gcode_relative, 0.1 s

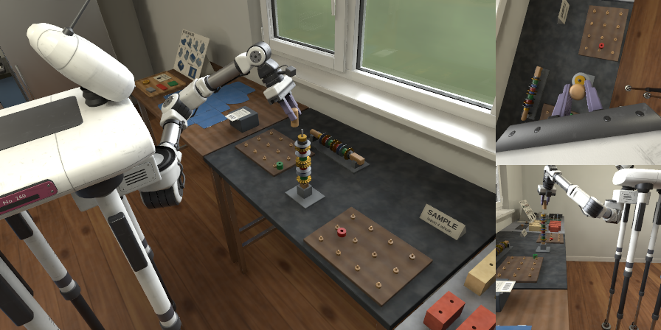R 722 26 349, 26 -43 -87, -86 -51 0, 25. Base. Camera 167 -838 902, 31 75 -58, 88 -47 -13

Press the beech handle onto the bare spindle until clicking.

G91 G1 X0.2 Y0.3 Z-0.3 A0.0 B0.0 C0.0 S16.7
